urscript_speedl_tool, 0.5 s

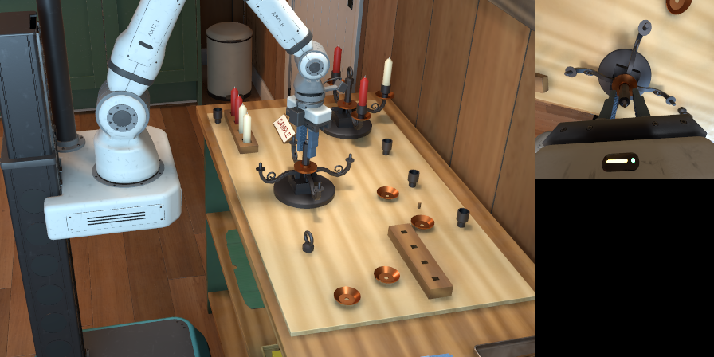R 114 864 1558, 0 100 0, 59 0 -81, 27. Base. Camera 998, 1 52 85, 100 -3 0

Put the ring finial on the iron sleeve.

speedl(in_tool([-0.017, 0.024, -0.097, 0.00, 0.00, 0.20]), a=5)
rq_move(192)
set_base([0.000, 0.000, 0.000])
